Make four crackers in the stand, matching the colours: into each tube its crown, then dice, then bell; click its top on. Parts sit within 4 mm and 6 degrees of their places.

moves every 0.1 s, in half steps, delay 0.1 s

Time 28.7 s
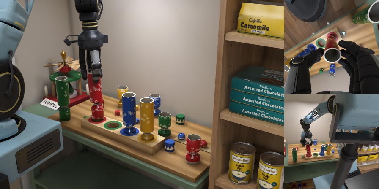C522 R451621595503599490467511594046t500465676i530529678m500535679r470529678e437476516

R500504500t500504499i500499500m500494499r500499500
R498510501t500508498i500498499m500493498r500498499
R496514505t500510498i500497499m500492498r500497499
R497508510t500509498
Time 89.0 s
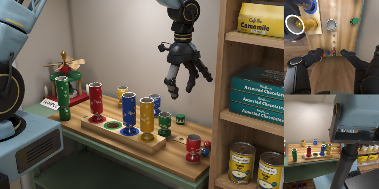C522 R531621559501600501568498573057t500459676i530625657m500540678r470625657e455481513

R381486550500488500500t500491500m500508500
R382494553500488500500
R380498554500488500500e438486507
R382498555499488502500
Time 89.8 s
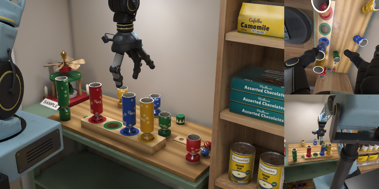C522 R479618583502600502553498585077t500449676i530625657m500549678r470625657e427472513

R382498553502488501500
R380498552501488502500
R380498554499488502500
R380498552500488500500
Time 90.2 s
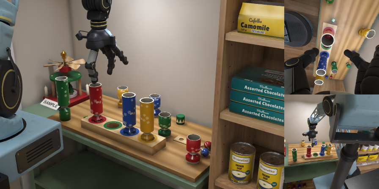C522 R454618594501600502546497589077t500449676i530625657m500549678r470625657e417472514

R380498552502488501500
R383498551502490501500e449510518
R385500551502490501500
R387502552502492501500
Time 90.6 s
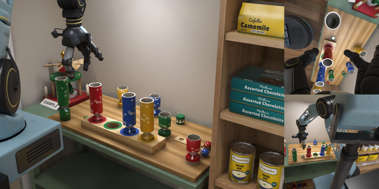C522 R429617605502600503539497592077t500449676i530625657m500549678r470625657e407474518

R411514538500494500500
R441524524500494500500
R471520512
hold
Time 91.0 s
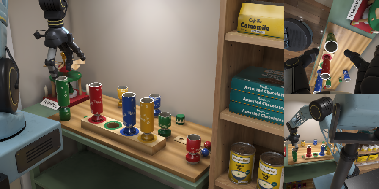C522 R416621611502600503535497594077t500449676i530625657m500549678r470625657e401476522

hold
hold
hold
R500500500
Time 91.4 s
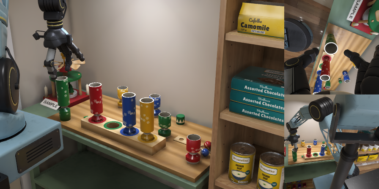C522 R416621611502600503535496594077t500449676i530625657m500549678r470625657e401477522

R500510500t500504500m500496500
R498528499t500507500m500493500
R498540501t500510500m500490500
R498542501t500512500m500489500
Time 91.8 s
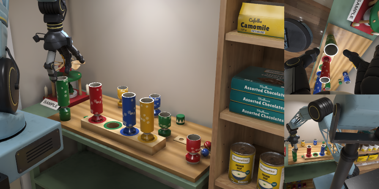C522 R415626611502600503535497594065t500454676i530625657m500543678r470625657e401479525

R498534499t500512500m500489500
R499526498t500503500i500499501m500495500r500498501
R501516498i500500499m500499500r500499500
Rt500502500m500498500r500501500
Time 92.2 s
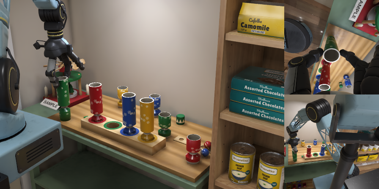C522 R415632611502600503535497594049t500462676i530624658m500534678r470623658e401481528

Ri500501500m500497500
Rt500507499i500498502m500491498r500498502
Rt500501500i500500501m500498500r500500501
Rt500504499i500497503m500493498r500497503
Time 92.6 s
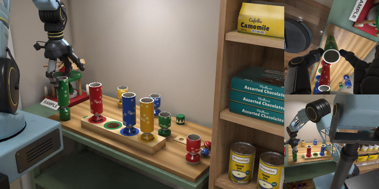C522 R415632611502600503535496594046t500464676i530624658m500533678r470623658e401481528

Rt500508498i500493506m500487497r500493506
R500484500t500509498m500485496
R500458500t500510498i500492506m500485496r500492506
R502422499499498502500t500511498i500492506r500492506
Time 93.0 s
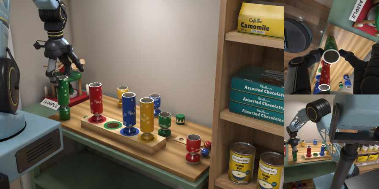C522 R415628611502600503535496593044t500464676i530617664m500531678r470617664e401480526

R507394496498496501500i500492506r500492505
R516378494496496501500t500509498i500492505r500492505
R524374488496496501500i500492505m500487497r500492505
R537378482496496501500t500508498i500493504m500488497r500492505
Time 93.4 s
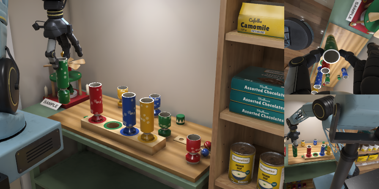C522 R417608610501600502533498594043t500465676i530608670m500531678r470608669e403473517

R554384474495496503500t500507498i500493504m500489497r500492505
R570400467493494502500r500493503
R590420458493494502500i500495502m500490498e524478455
R603446449494494500500m500489497r500497501
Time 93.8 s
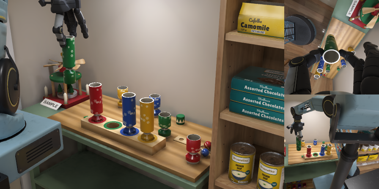C522 R431584603499600499529501596044t500465676i530599674m500531678r470597675e409465502

R610468445496494501500t500508498i500497501m500488497r500497501
R615488442494496500500i500497501
R618498441494496500500i500497501
R611516443494494500500
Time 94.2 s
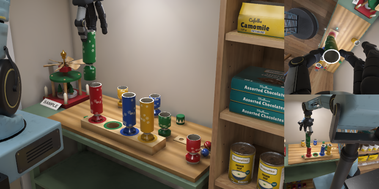C522 R454580591499600495525505597044t500465676i530595676m500531678r470595676e415463497

R601542448496494501500
R576576462496496501500
R542606479496496501500
R512622493496494501500
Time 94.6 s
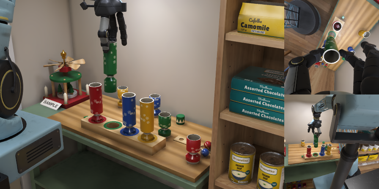C522 R470591583498600493522508597044t500465676i530594676m500531678r470595676e420465499

R501628498496494499500e510538572
R500614500
R498590499498498499500
R498556499
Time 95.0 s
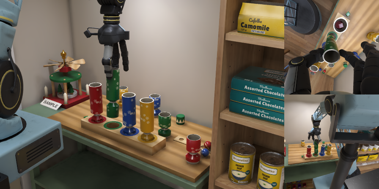C522 R470617582498599490519511598044t500465676i530594676m500532678r470595676e425474516

R500526500
hold
hold
hold
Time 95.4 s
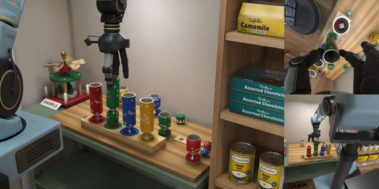C522 R470621583498599490519511598044t500465676i530594676m500532678r470595676e425475518

R494506505
R489512507
R492512512
R499506512
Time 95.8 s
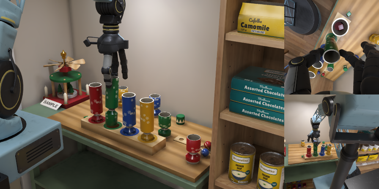C522 R469622584498599490519511598044t500465676i530594676m500532678r470595676e425476519

R502506507
R500510500502500499500
R498518487509500498500
R493528473515500498500
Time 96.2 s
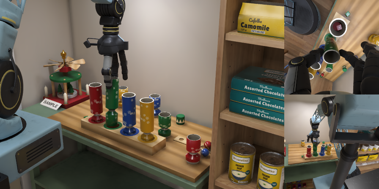C522 R469624584499600492519508598043t500465675i530594676m500531678r470595676e425476519

R494536465518500497500t500509498m500486496
R493534467518500497500t500509498
R496526480513500498500m500488497
R498518491t500509499m500491499
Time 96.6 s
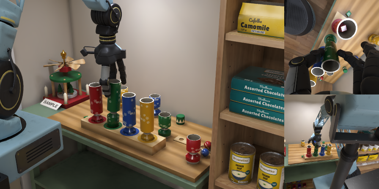C522 R468630579501600503519497598036t500467675i530594676m500527676r470595676e427473515

R500506500t500505500m500495500
Rt500503500i500501500m500497500r500501500
Rt500501500i500505498m500498500r500505498
Rt500501500i500509496m500498500r500509496
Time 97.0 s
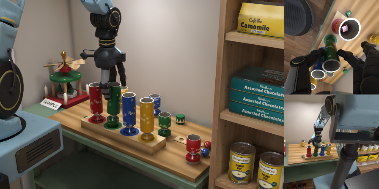C522 R468631579501600504519496598037t500468676i530596676m500528678r470596675e427473515

R498500499t500499500i500512494m500499500r500512494
R494504500i500512493m500500499r500512493
R491506502i500511493r500511493
R489512501t500502500i500509493m500499500r500509494
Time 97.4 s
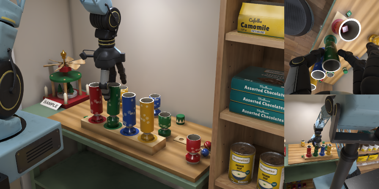C522 R467632579501600504519496598039t500467676i530608669m500529678r470609669e427473515

R489516501t500501500i500508494m500501500r500508495
R491518502t500499500i500512491m500503501r500511491
R493516502i500508494
Ri500506495
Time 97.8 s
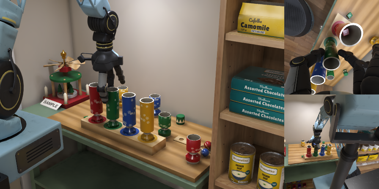C522 R465635579501600504519496598040t500467676i530622659m500530678r470620661e427475517

hold
Ri500504497
R500492500t500498500m500503500
R502468499t500494500i500502498m500506500
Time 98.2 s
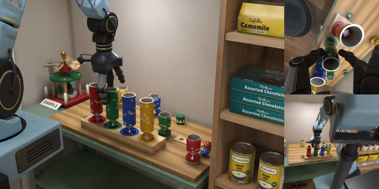C522 R465635579501600504519496598043t500466676i530624657m500532678r470624657e427475517

R512442493500496500500t500491500m500509500
R542426479499492498500t500492500m500508500
R573432465499488496500
R597456454499486496500
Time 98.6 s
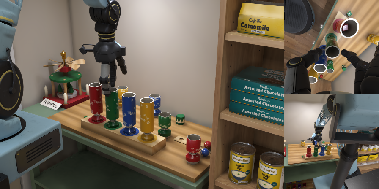C522 R473622575502600504514496599060t500458676i530625656m500541678r470624657e427469507

R608480444497486497500
R615494442497484495500
R615498442497484495500
R613498442498482493500
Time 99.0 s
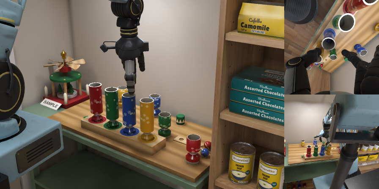C522 R493619565504600503504497600061t500457676i530625656m500541678r470624657e434469504

R613500444498482493500e544508492
R613504444500482494500e548510493
R613510444500482494500
R613518442500482494500
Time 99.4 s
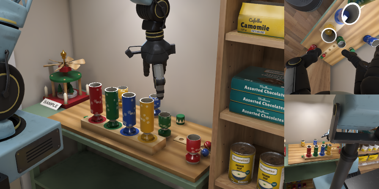C522 R519620552508600503489498599061t500457676i530625656m500541678r470624657e447471501

R609530442500482494500
R603548447500482494500
R596564451500484492500
R581584459500484492500
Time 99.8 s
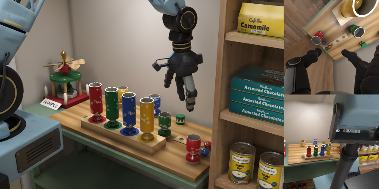C522 R538627542511599504478499597061t500457676i530625656m500541678r470624657e459475500

R565598465502484494500
R547612476502484494500
R532612484502486494500
R512596493502490494500
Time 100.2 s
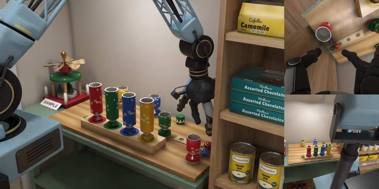C522 R551648535514599505467500594061t500457676i530625656m500541678r470624657e477486500

R502568499501494496500
R498534499
hold
hold
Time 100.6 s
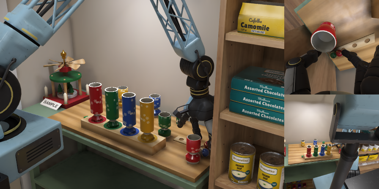C522 R553660534516599506463500593061t500457676i530625656m500541678r470624657e486495503

hold
hold
R500518500t500501500m500499500
R502536501t500504500m500496500
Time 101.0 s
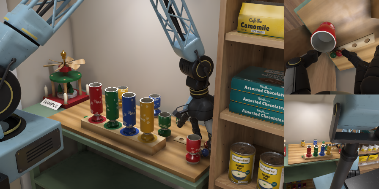C522 R552660535516599506463500593061t500457676i530625656m500541678r470624657e485495503

R502544501t500507500m500492500
R502538501t500510500m500490500
R501528498t500503500i500499501m500495499
R501522498t500509498i500495505m500487497r500495504
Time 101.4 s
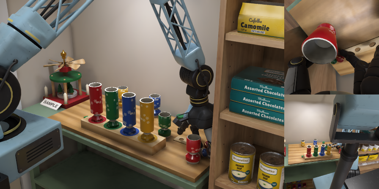C522 R553668535516599506463500593046t500464676i530625656m500533678r470624657e489500505

Rt500502500i500499500m500498500r500501500
Rm500499500
R499502502t500508499i500498501m500491498r500498502
Rt500514496i500495504m500481494r500493506
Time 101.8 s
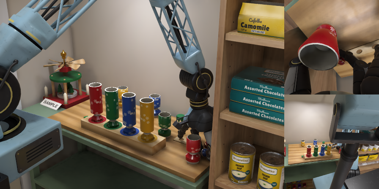C522 R553670534516599506463500593039t500466675i530623658m500528677r470624657e491502506

Ri500493506r500493506
R499500502500500500500t500514496i500492506m500484495r500492506
R499500502498500499500t500515496i500492506m500483494r500492506
Rt500513497i500492505m500484495r500492506
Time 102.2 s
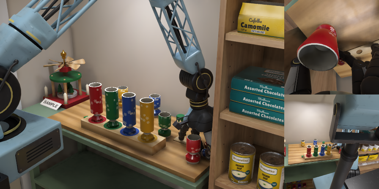C522 R553670535516599506463501593024t500472674i530615664m500520675r470615665e490502506

Rt500506499i500492505m500491497r500492505
Ri500492505m500492498r500492505
Rt500504499i500492505m500493498r500493504
Ri500492504r500492504
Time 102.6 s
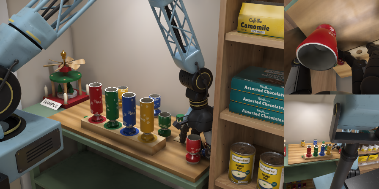C522 R553670535516599505463501593025t500473675i530605671m500521676r470605672e490502507

Rt500506499i500492504m500491497
Rt500507498i500493504m500488496r500495503
Rt500509498m500486495r500495502
Rt500511497i500494503m500483494
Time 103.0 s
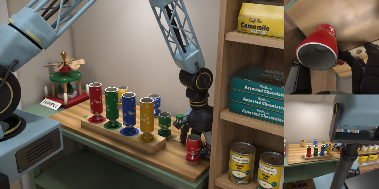C522 R553670535516599505463501593025t500473675i530602673m500521676r470599675e490502506

Rt500513496i500493503m500481492
R501496498t500514495m500479491
R501476498e476486512
R500450500498504499500t500516495m500477491e462470508
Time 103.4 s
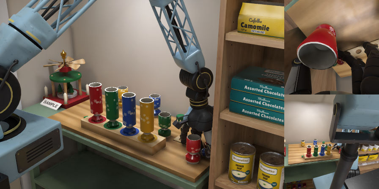C522 R553669534516599506463501593024t500473675i530597675m500520676r470595676e490502506

R494416505498508501500t500510498i500498501m500484495r500499501e449450497
R491396503497512503500t500506499i500498501m500491497
R483384508497514503500i500499501m500489497
R473384513498516506500t500509497m500487495
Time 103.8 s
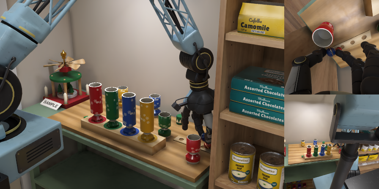C522 R551649535515599503470501595025t500473676i530594676m500521677r470594677e477489504

R461388520498516508500t500511497i500501500m500484494
R450396523498516508500t500513496m500482493r500500499
R433410530498518508500t500514495m500479491
R418424538498518508500t500515495m500477490
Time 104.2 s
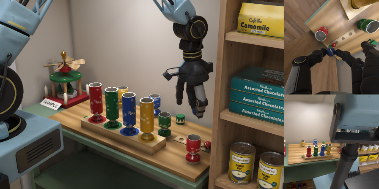C522 R541627540511599502481500598024t500473675i530595676m500521677r470593676e461477501

R406444543498518508500r500501500
R397462547498518508500
R392480547498518508500
R392490549500516506500e443486510
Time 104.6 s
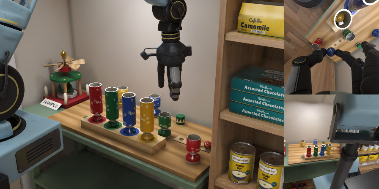C522 R520618549506600500494501600024t500473675i530595676m500520676r470595676e447471501

R390496549500516506500
R390496549500516506500
R393498545500514506500
R402504544500512506500
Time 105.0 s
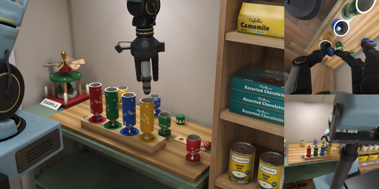C522 R500618558503600500504500600024t500473675i530595676m500520676r470594676e438469502

R425518534501510504500
R454530522501506504500
R481524509
Rt500513496i500499500m500479492
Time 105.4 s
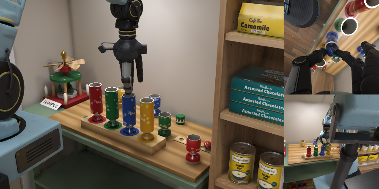C522 R486622565500600500510500600024t500473675i530595676m500520676r470594676e433469506

Rt500508498m500486495r500499500
R501500498t500505499m500490497
Rt500504499m500493498
R500504500t500502499m500497499r500501500
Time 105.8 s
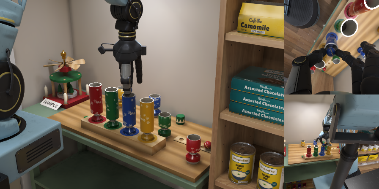C522 R486622564500600500510500600025t500473676i530594676m500521677r470593677e434469505

R500506500t500501500m500500499
R502504501t500500499m500500499
Rm500500499
Rt500499500m500501500
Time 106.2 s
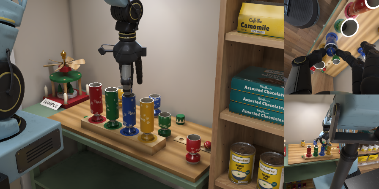C522 R486623565500600500510500600028t500472675i530594676m500523676r470595676e434470506

Rt500497500m500502500
Rt500492500i500510495m500508501r500510495
Rt500493500i500517491m500509501r500517491
Rt500496500i500521488m500507501r500519489
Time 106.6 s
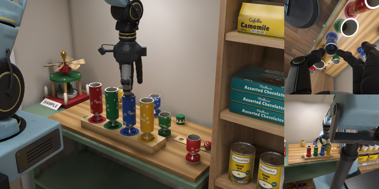C522 R486623565500600500510500600040t500466675i530602672m500529677r470603672e434470506

Ri500519488r500516489
Ri500513491r500513490
R502494501t500497500i500508493m500504500r500510492
R509474498500502500500t500496500i500504496m500505500
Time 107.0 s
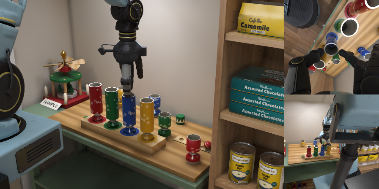C522 R487623565500600500510500600045t500465676i530622660m500533678r470622660e434470506

R527460493500504500500i500503497
R564470481500506500500i500503497r500501499
R597492476500508500500i500503497
R615512471498508499500i500503497
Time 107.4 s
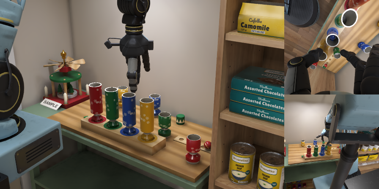C522 R495617562500600500513500599052t500462676i530620661m500537678r470624657e435469503

R617522470498508499500i500503497e557530527
R615526469500510500500i500503497e560534528
R613530469500512500500i500506495
R613532469500510500500i500507494
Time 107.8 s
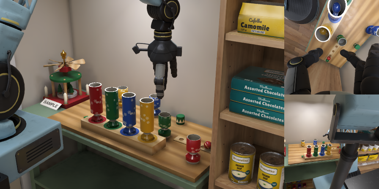C522 R519621556499600499519501598052t500461676i530618663m500537678r470625657e447474508

R611538470501510498500i500508493
R606550473501510498500i500503497
R599562475499510498500
R588578478498510499500
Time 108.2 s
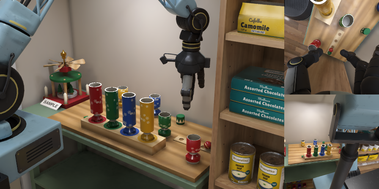C522 R544632549499600499527502596052t500461676i530624657m500537678r470625657e467487513

R572590482501510498500
R555602485501510498500
R536602490501508498500
R518588497501506498500e537556523
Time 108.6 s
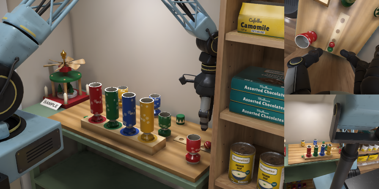C522 R557652546498600498534502594052t500461676i530625657m500537678r470625657e481502517

R507562498e522538519
R500530500
hold
hold
